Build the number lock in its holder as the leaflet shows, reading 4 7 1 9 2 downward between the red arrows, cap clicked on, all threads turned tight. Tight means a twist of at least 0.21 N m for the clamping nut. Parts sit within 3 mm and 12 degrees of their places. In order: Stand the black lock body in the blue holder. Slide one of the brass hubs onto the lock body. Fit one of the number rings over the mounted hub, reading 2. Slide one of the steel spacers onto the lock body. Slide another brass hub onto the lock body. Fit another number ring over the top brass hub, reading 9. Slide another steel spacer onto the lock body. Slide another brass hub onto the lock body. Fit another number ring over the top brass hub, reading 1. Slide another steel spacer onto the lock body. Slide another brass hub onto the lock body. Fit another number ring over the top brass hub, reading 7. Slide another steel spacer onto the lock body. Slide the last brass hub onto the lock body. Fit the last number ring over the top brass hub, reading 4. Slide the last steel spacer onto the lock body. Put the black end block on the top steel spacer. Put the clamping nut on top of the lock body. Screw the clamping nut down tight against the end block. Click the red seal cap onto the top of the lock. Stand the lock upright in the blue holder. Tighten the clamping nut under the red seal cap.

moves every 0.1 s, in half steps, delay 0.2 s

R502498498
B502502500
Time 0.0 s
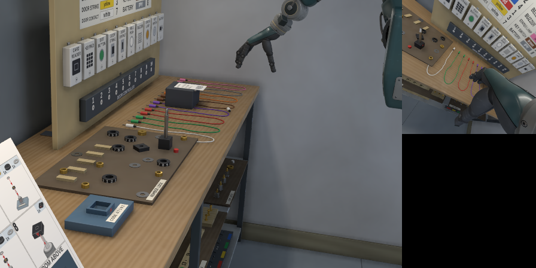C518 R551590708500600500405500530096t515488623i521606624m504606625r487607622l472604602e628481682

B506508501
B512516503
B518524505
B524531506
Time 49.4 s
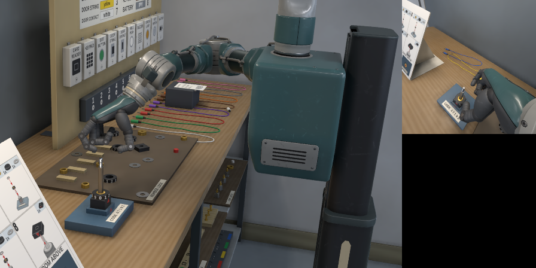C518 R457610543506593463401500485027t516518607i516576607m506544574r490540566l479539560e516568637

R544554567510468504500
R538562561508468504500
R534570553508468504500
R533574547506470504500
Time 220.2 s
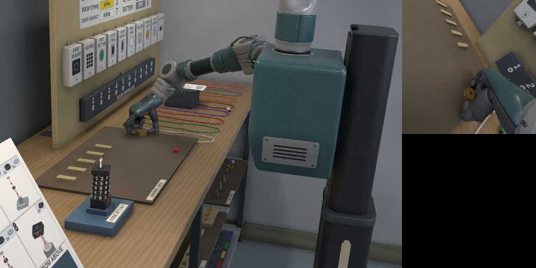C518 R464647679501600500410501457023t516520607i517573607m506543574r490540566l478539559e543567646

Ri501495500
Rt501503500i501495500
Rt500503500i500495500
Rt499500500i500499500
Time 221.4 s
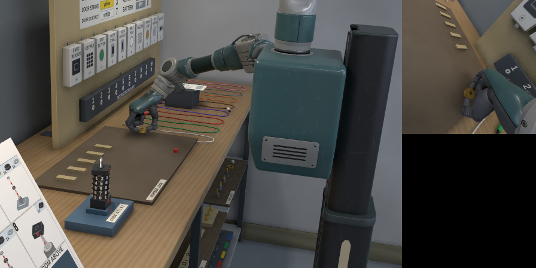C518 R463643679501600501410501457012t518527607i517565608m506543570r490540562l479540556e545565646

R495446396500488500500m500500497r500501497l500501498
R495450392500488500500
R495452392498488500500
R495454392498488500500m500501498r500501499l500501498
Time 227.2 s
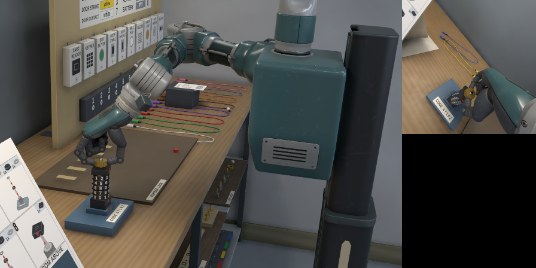C518 R453615537501600499400501497013t516527607i517565608m506545562r490543556l478542551e492558620

R504506500502560498500
Re485464474
hold
R502506500502500498500
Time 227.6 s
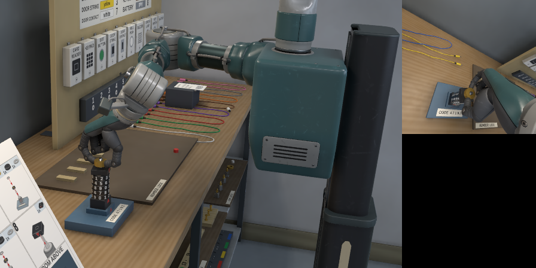C518 R453615537500600499417501556013t516527607i518565608m506545562r490543556l478542551e481560606

hold
Rt502515493i502485492
R502502498502494498500t500503499i500497499
R502500498502486500500t500499500i500501500e506450508
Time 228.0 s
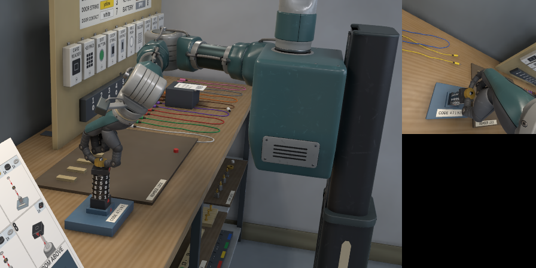C518 R453615538500600499418501558013t516527607i518565608m506545562r490543556l478542551e481560605

R504498498500470500500t500498500
R504498498500450500500t499497500i500502500
R502498498500424500500t499497500i500503500e546492563
R502498498500404502500t499497500i500503500
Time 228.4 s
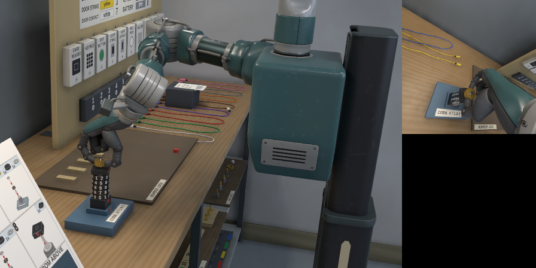C518 R453614537501600500411501545015t516526607i518566608m506545562r490543556l478542551e484554610

R502498496500396502500t501499500i500503500m500499503r500499502l501499502e571494582
R504498496498396502500i499501500m500498507r500499504l500499503
R500496494498400502500m500498508r500497505l501498506
R500496496498404504500t501501499m500500506r500499506l500499504e545478533
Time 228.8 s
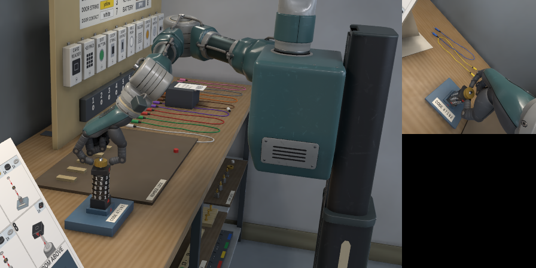C518 R453615538501600501401501489019t515523607i518570608m506545563r490543556l478541551e493553621

R500496496498414504500m500501505
R498494496496422504500r500501503l500500502
R498496496498426502500m500500502r500500502
R496496498498426502500e494534500
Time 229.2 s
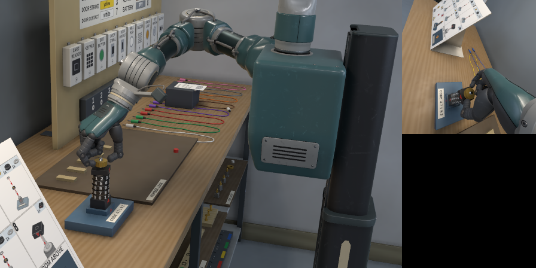C518 R453615537500600502430501429018t517524606i517570608m506543572r490541563l478540556e502549628

R500498496500426502500r500499501l501500501e484564493
R502502498500418502500l501500501
R502502498502406502500r500500501
R502500496502398502500l500500501e447524452
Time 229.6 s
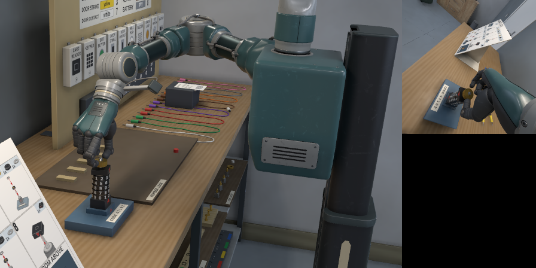C518 R453614537500600501476501403018t517524606i517570608m506544574r490540565l478540558e501555628

R504500494502398502500
R502498496500426502500
R502498498500466500500
R504500500502492500500
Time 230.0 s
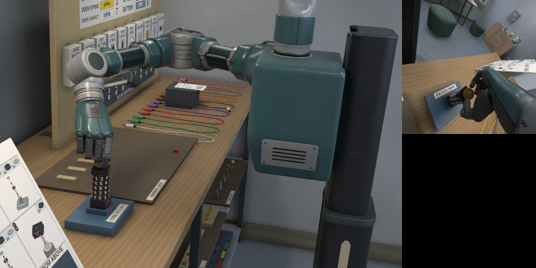C518 R454615537500600500544500410018t517524606i517570608m506544574r490540566l479540559e491562619

hold
Rt500501500i500498499
R500500498500502500500t501506500i501494499
R500500498500506500500t501510500i501495500
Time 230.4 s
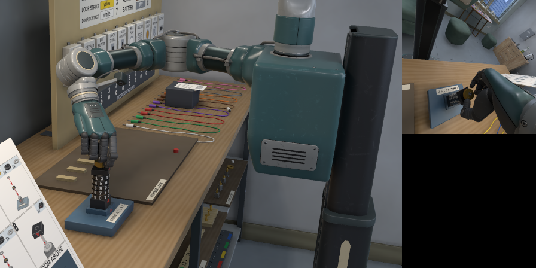C518 R454614537500600500557500418018t517524606i517570608m506544574r490540566l479540559e489563617

R500500498500520500500t500506500i500495500
R502500498500538500500t500503498i501495497r500500499
R502500498500562500500t502512494i503486492m500500497r500500497l500500498
R500500498500584498500t503520490i504480489e547482547
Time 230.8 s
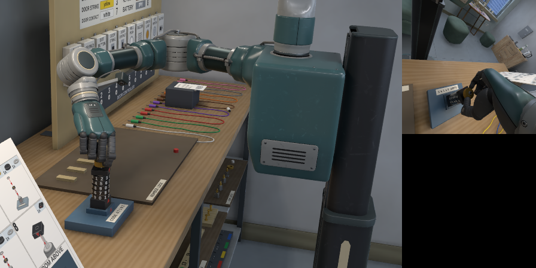C518 R454614537500600500552500415012t517528607i517567608m506544574r490540566l479540559e490563618

R500498498498592498500t503521489i503481489m500500497r500500497l501500497
R502500498498592498500t503523488i503479488m500500497r500500497e543460535
R502500498498586498500m500500497l501501498
R504500498500580498500t505524487i501477487m500500497r499500497l500500498
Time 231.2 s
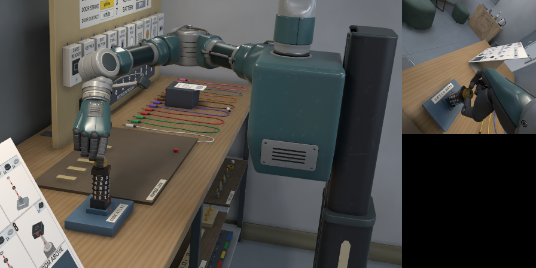C518 R453614537500600501501501400012t516527607i520565607m506544571r491540563l479540557e498560626

R504500496500574500500m500500497l500500498e514456506
R504502496500574498500m500500497r500500497l500500498
R504504498500574498500
R504506498502578498500t505525486m500500497r500501498l500501498
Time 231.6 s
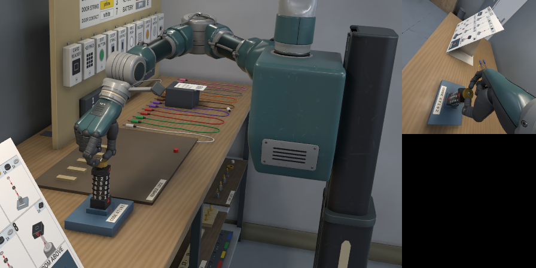C518 R453614537500600501445501416011t516528607i519565608m506544567r490540560l479540554e503551629

R504508498502588498500e463506471
R504508498502598498500e446502450
R504508498502602496500m500501499r500501499l500501499e434502434
R502510498502602496500e430502424
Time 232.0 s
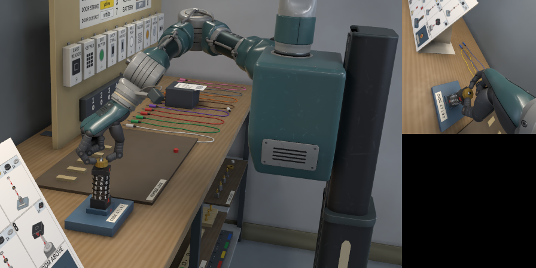C518 R453614537500600500409500460011t516528607i519565608m506544563r490541557l478541552e499549626

R502510500504602496500e431506414
R504510500504596498500t505525485r499502499e441510420
R504510498504564498500
hold
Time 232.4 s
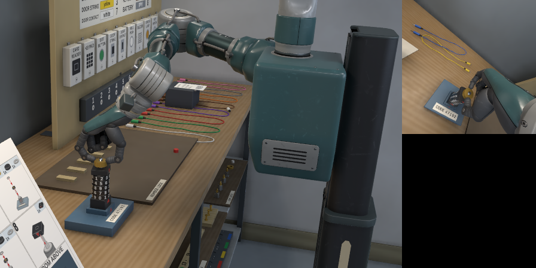C518 R453613537500600499408501539012t516528607i519565608m506545562r490542556l478542551e483549608

hold
hold
R502508498
Rt503516492i501485493
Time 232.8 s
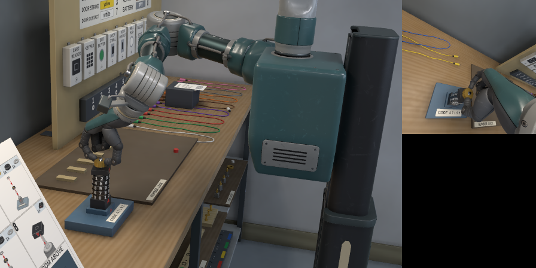C518 R453613537500600499417500556012t517528607i519565608m506545562r490543556l478542551e481550605

R502510500502494498500t500503499i500497499
R502510500502486498500t500499500i501500500
R502508500500470498500t499498500i501501500
R502506498500448500500t499497500i501502500
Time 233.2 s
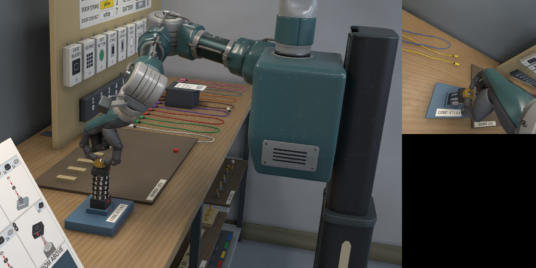C518 R453613537500600500416500555012t517527607i517565608m506545562r490543556l478542551e481550605

R502502498500424502500t499497500i500502500e546496562
R504498498500406502500t499496500i500504500
R504496498500398502500t500498500m500500501r500499501l500500501
R502496496500398502500t500500499i499502500m500499506r500498504l501498503e568498568
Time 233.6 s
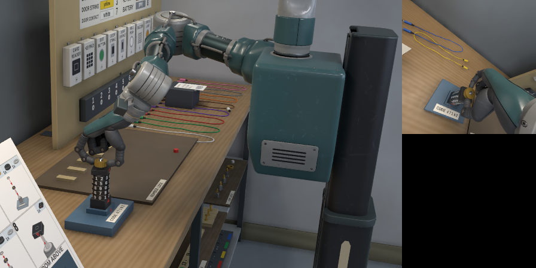C518 R453615537501600500403501523017t517524607i519567608m506545562r490543556l478542551e487550613

R500496496498406504500m500498507r500499503l501497504
R498496496498412504500i499500500m500499507r500499506l501498505e545480535
R500496498498420502500t500501500m500500506
R496494498498426504500l500500503
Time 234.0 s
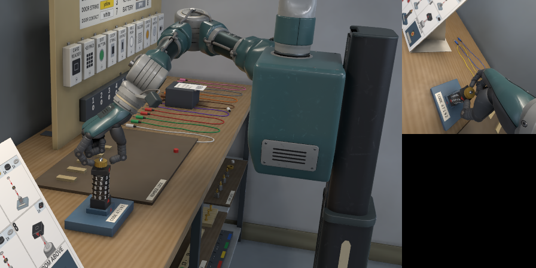C518 R453615537501600501411501455019t516523607i518570608m506543568r490541559l478540554e499549626

R498496498498430504500r500500502
R498498498500430504500r500500502l500500502e494532500
R500498496500428502500m500500501e486564498
R500500496500424502500r500500502e478584491
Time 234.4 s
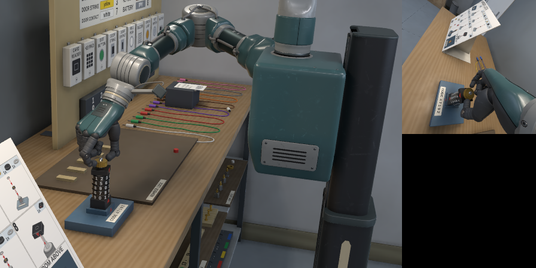C518 R453615537500600500453500412018t516523607i517570608m506543574r490541564l478539558e503549629

R502500498502414502500r500499501
R502500498502404502500l501500500
R504500496502398502500
R504502496500408502500e448516444
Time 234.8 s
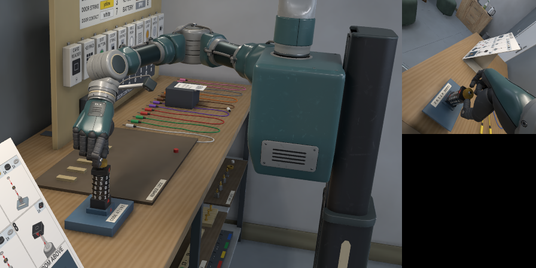C518 R453615537500600500500500400018t516524607i517570608m506543574r490541566l478539559e499560626

R502500496500446502500
R502500498502480500500
hold
hold
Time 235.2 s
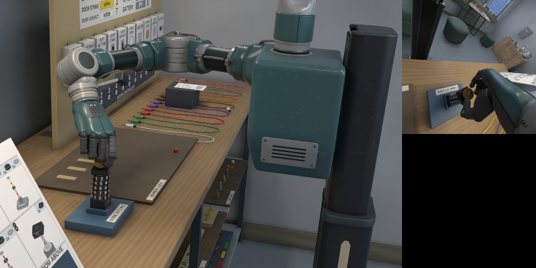C518 R454614537500600499556499417018t516524607i517570608m506543574r490540566l479539559e489564617

R500500498500506500500t501504500i500496500
R500500496500512500500t501509500i501491500
R502500498500526500500t501503499i500498499
R502498498500542500500t501509496i501492496m500500498r500500498l500500498
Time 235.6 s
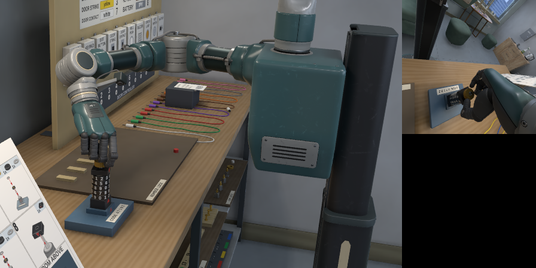C518 R454615537500600500557500418017t517525607i517569608m506543574r490540566l479539559e489564617

R500500498500568500500t502518491i503484490m500500497r500500497
R500498498500588498500t503523489i504480489m500500497l501500497e547480546
R502498498498594498500m500500497r500500497
R502500498498590498500t503524487i504478487m500500497r500500497l501501498
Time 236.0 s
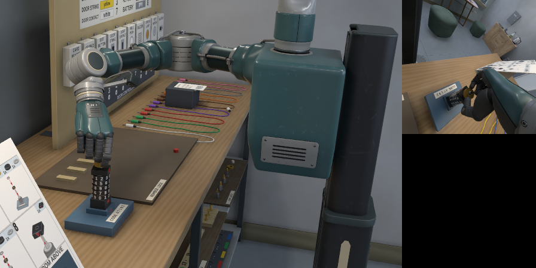C518 R454615537500600500529500404012t517528606i518566607m506543573r490540564l479539558e494564622

R502500498498584498500m500500497l500500498
R502500496498580498500m500500497r500500497l500500498
R504502496500580498500m500500497l500500498e510492508
R504502496500580498500
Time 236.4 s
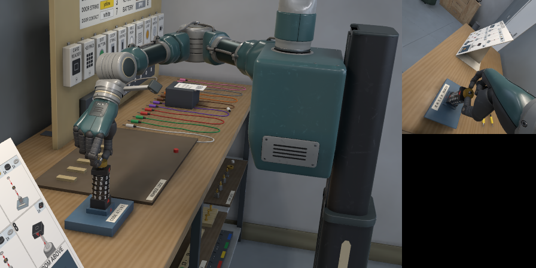C518 R453615537500600501465501406011t517529607i519566608m506543569r490540561l479540555e502558629

R504504498500584498500m500500497r500501498l500501498
R502506498502590496500
R502506498502596496500
R502508498502602496500i502477487m500501499r500501499l500501499
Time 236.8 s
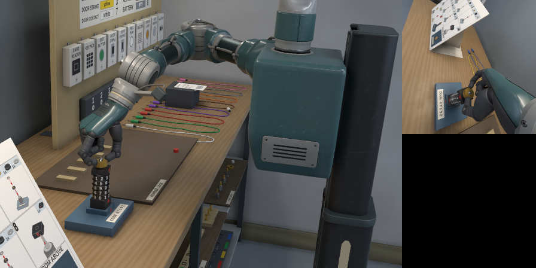C518 R453614537500600500419500441011t516529607i520566608m506543565r490540558l479540553e502557629

R502508500502604498500e428510428
R502508502504604496500e429508416
R502508502504602496500t505524486i503478487m500501499r500501499
R502508502504574496500
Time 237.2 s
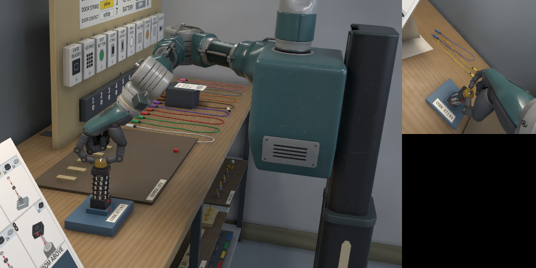C518 R453614537500600499400500507011t516529607i519566608m506544563r490541557l478541551e490559618

R504508502504536498500
R504508502502510498500
hold
Rt503523488i503480489r499501500
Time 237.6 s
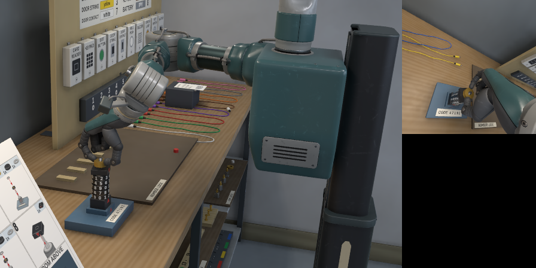C518 R453614537500600499417500555012t517528607i518566607m506545562r490542556l478541551e481561606

R502508500502498498500t501511496i501490496r500501500
R502508500502494498500t499500500i499500500r500499500
R502508500502480498500t500499500i499501500r500499500
R502508500502464498500t500498500i500502500e517442525
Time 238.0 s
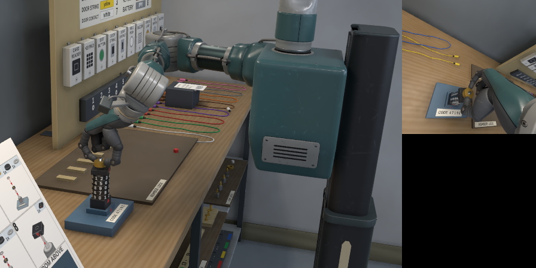C518 R453614537499600499417500555012t518528607i519566607m506545562r490543556l478541551e481561606

R504504500502438498500t500497500i500503500e535438547
R504498498500416500500t499497500i500503500
R504498498500402500500e568496578
R502496500500398502500i499501500m500499505r500499502l501498502
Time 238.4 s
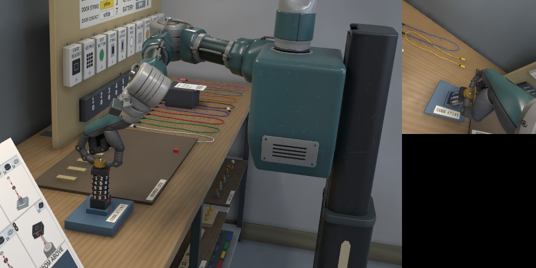C518 R453615537500600500405500532016t518526607i518568607m506545562r490542556l478541551e485553611

R500496496500398502500m500499506r500499506l501498505e566492564
R500496496498402502500m500500506
R498496496498410504500m500499505l500500503
R498496498498418504500m500499504r500500502l500500503
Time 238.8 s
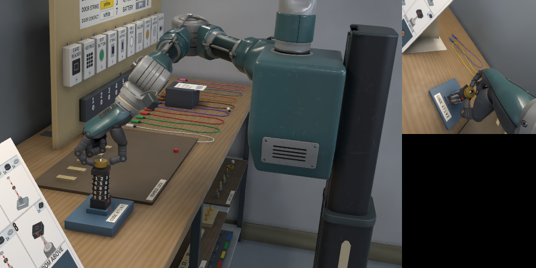C518 R453615537501600501411501455018t517524607i517570607m506544568r490541560l479539555e500552627

R498496498498424502500m500500504r500500502l500500502
R498496498498426502500r500500502l500500502
R498498496500426502500r500500502l500500502e488544494
R500500498500422502500m500500501r500500502
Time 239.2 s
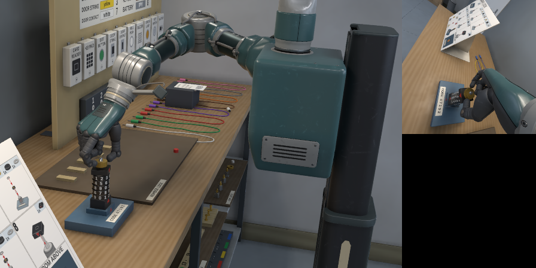C518 R454615537500600501445501417018t517524607i517570607m506543572r490541563l478539558e503551629

R502500498500412502500
R502498496500404502500
R502502496502400502500
R502502496502408502500e448516444
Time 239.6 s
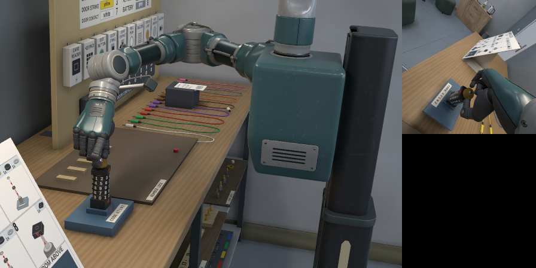C518 R454615537500600500508500400018t517524607i517570607m506544574r490541566l478539560e496561624

R504500498502442502500
hold
R504502500502496500500
hold
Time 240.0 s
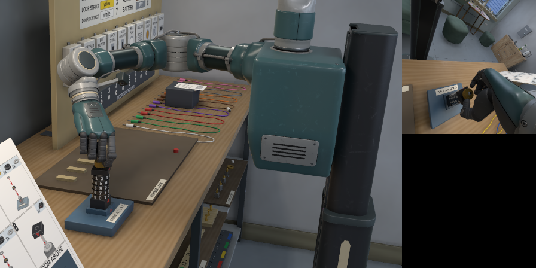C518 R454614537499600499556500417018t517524607i517570607m506544574r490541566l478539560e489563617

R500500496500500500500
Rt500504499i500497500
R500500498500504500500t501509499i501492500
R500498498500512500500t500506499i500498499
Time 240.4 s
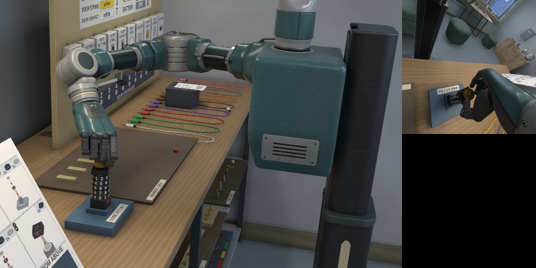C518 R454615537500600500557500418018t517524607i517570607m506544574r490541566l478539560e489564617

R502498498500528500500t500509496i501492496m500500498r500500498l501500498
R502500498500546500500t502517492i503484491m500500497r500500497
R502500498500570498500t503522489i504480489m500500497r500500497l501500497
R502498498500588498500t503520490i504482491m500500497r500500497e549480548
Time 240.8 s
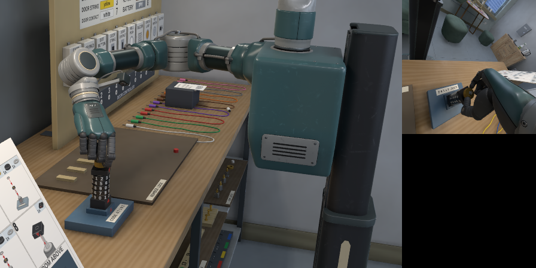C518 R454615537500600500549500413012t517528606i517567607m506544574r490541565l478539559e491564618

R502498498498592498500t502518491i502483492m500500497r500500497l501500497
R502500498498590498500t503521489i500480490m500500497r500500497
R502500498498586498500t504523487i501479488m500500497r500500497l500500498
R504500498500580498500t504521488i502480489m500500497r500501497l500500498
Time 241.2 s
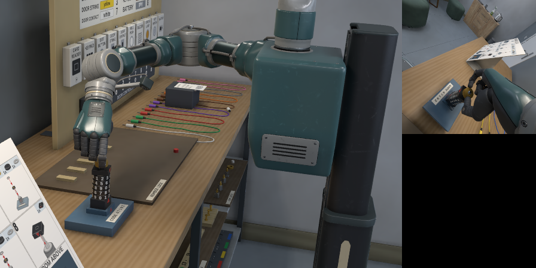C518 R454615537500600501494501400011t516529607i521566607m506544570r490541561l479539556e499560627

R504502498500578498500t504524486i500479487m500500497l500500498e510496508
R504504498500580498500t504524486m500500497r500501498l500501498
R504504498500584498500
R502506498502590498500m500501498r499501499l500501499
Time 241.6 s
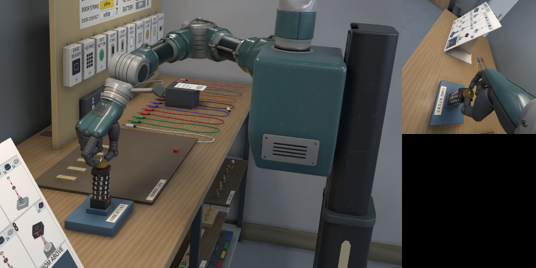C518 R453614537501600500439501421011t517529607i518566608m506544566r490541558l479539553e503556630

R502508498502598498500
R502508500502602498500e436510440
R502508500502602496500r500501499l500501499
R502508502504602496500
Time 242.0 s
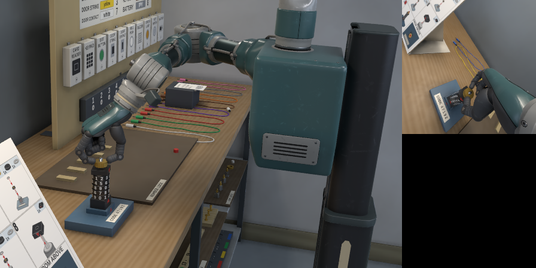C518 R453614537500600499404500473012t518529607i517566608m506545563r490542557l478541552e497559625

R502508502504602496500e435498416
R504508502504572496500e456486437
R502508502504532498500e481490471
hold
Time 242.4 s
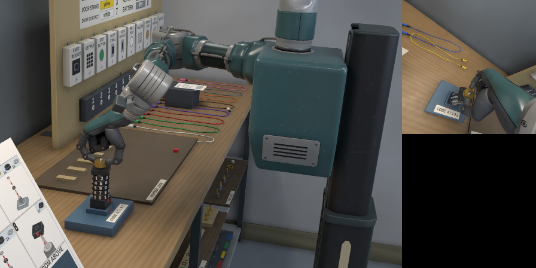C518 R453614537500600498410501543012t518528607i517566607m506545563r490543556l478542551e484560610

hold
hold
R502508500
Rt501516493i502486494
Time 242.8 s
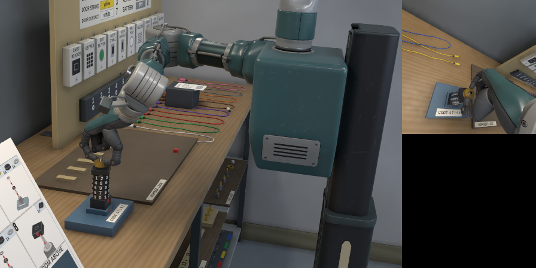C518 R453614538500600499417500555012t518528607i517566607m506545563r490543556l478542551e481558606

R502508500502496498500t500503499i500497499e502494504
R502508500502486498500t500499500i500501500e506484508
R502508500502470498500t500498500i500502500e515486524
R502506500502450500500t499498500i499503500e527488539
R502502498500424500500t499497500i500503500
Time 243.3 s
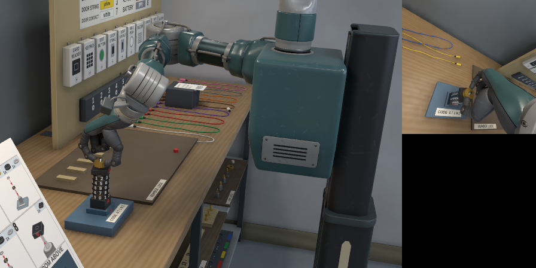C518 R453614537500600500413500550013t519527607i517566607m506545563r490543556l478542551e482556607

R502498498500406500500
R502498498500398502500m500500501e572492578
R502496496500398502500m500499505r500499502l500499501
R502496496498402502500t499500500m500498507r500498506l501498505
